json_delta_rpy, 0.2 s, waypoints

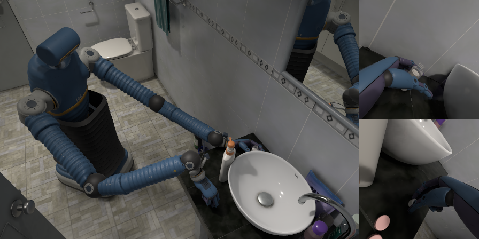R 1033 -305 770, 0 1 -100, 88 -47 0, 22, tips 15 22 144, 24 58 142, 6 59 142, -9 32 70. L 1207 -20 791, 78 -62 -8, -62 -79 0, 48, tips 15 -11 144, 23 -73 142, 6 -74 142, -10 -74 137. Camera 1136 -853 1867, -27 64 -72, 94 35 -3

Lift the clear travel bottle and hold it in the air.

{"right": {"position": {"x": 0.0, "y": 0.4, "z": -0.1}, "grip": 0.04, "thumb": {"thumb_x": 0.9, "thumb_y": 11.5, "thumb_z": 0.0}, "index": {"index_x": -0.9, "index_y": -4.5, "index_z": -2.0}, "middle": {"middle_x": -0.5, "middle_y": -4.2, "middle_z": -2.2}, "ring": {"ring_x": 0.0, "ring_y": 0.1, "ring_z": -4.1}}, "left": {"position": {"x": 7.1, "y": -7.0, "z": -1.3}, "rotation": {"roll": 0.1, "pitch": 0.1, "yaw": 0.2}, "grip": 0.38, "thumb": {"thumb_x": 0.0, "thumb_y": -1.5, "thumb_z": -0.4}, "index": {"index_x": 0.0, "index_y": 1.5, "index_z": 0.0}, "middle": {"middle_x": 0.0, "middle_y": 1.9, "middle_z": 0.0}, "ring": {"ring_x": 0.0, "ring_y": 1.1, "ring_z": 0.0}}}
